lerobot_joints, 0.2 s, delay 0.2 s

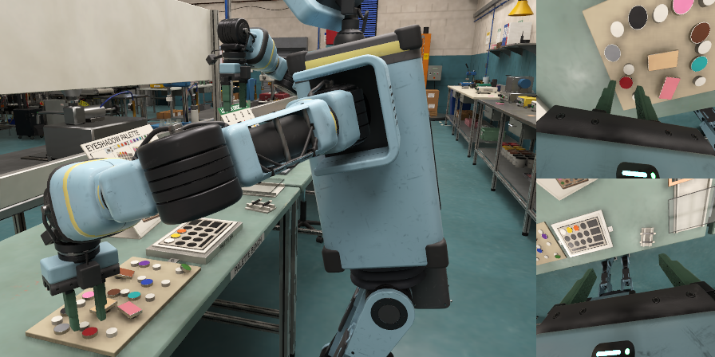R joints 109 40 -66 110 -74 115 -105, 389 -187 356, 0 0 -100, 0 -100 0, 110. L joints 88 75 -95 100 83 -72 -3, 406 461 46, 0 0 -100, -49 -87 0, 34. Torso joints 500. Base. Camera -89 964 467, 30 -92 -26, -95 -31 0
{"right_j1.pos": 108.8, "right_j2.pos": 40.0, "right_j3.pos": -65.8, "right_j4.pos": 110.1, "right_j5.pos": -74.0, "right_j6.pos": 114.9, "right_j7.pos": -105.3, "right_grip.pos": 100, "left_j1.pos": 87.8, "left_j2.pos": 74.7, "left_j3.pos": -95.4, "left_j4.pos": 100.1, "left_j5.pos": 82.7, "left_j6.pos": -72.0, "left_j7.pos": -2.7, "left_grip.pos": 31, "t1.pos": 500.4, "forward.pos": 0.0, "left.pos": 0.0, "turn_left.pos": 0.0}

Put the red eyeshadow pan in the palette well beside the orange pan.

{"right_j1.pos": 108.8, "right_j2.pos": 40.0, "right_j3.pos": -65.8, "right_j4.pos": 110.1, "right_j5.pos": -74.0, "right_j6.pos": 114.9, "right_j7.pos": -105.3, "right_grip.pos": 100, "left_j1.pos": 85.6, "left_j2.pos": 73.4, "left_j3.pos": -96.1, "left_j4.pos": 98.6, "left_j5.pos": 81.6, "left_j6.pos": -69.3, "left_j7.pos": -2.4, "left_grip.pos": 31, "t1.pos": 500.4, "forward.pos": -0.1, "left.pos": 0.0, "turn_left.pos": 0.0}
